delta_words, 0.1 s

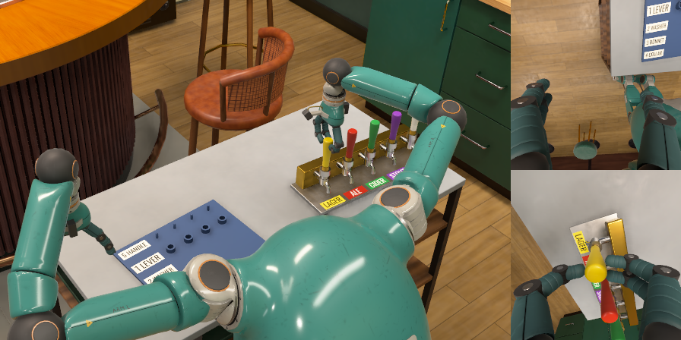R 240 1155 1576, 0 100 0, -35 0 94, 25, tips 0 -22 129, 12 20 131, -12 20 131. L -322 1028 992, 1 100 0, 87 -1 50, 126, tips 0 75 145, 12 -74 147, -12 -74 147. Base. Camera 1335, 2 62 78, 100 -4 0

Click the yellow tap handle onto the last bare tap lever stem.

R right 0 tipaway 0 open 7t500496499i500504500m500504500 L right 0
